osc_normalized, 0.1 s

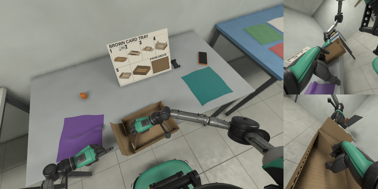R 409 87 822, 3 28 -96, 5 96 28, 27, tips 17 27 123, 21 70 125, 4 69 125, -12 70 122, -27 72 109. L 357 290 872, 10 -53 -84, -11 83 -54, 72, tips 15 12 123, 15 -106 124, 6 -44 74, -10 -40 66, -21 -39 59. Base. Camera 201 111 1601, 49 -15 -86, -34 -94 -4

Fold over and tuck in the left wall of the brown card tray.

[0.000, 0.000, 0.000, 0.000, 0.000, 0.000, -0.03, 0.000, 0.000, 0.000, 0.000, 0.000, 0.000, 0.000, 0.000, 0.000, 0.000, 0.000, 0.000, 0.000, 0.000, 0.000, 0.007, 0.009, 0.010, -0.001, 0.004, -0.007, -0.48, 0.000, 0.000, 0.000, 0.000, 0.000, 0.000, 0.000, 0.000, 0.000, 0.000, 0.000, 0.000, 0.000, 0.000, 0.000, 0.000, 0.000, 0.000]
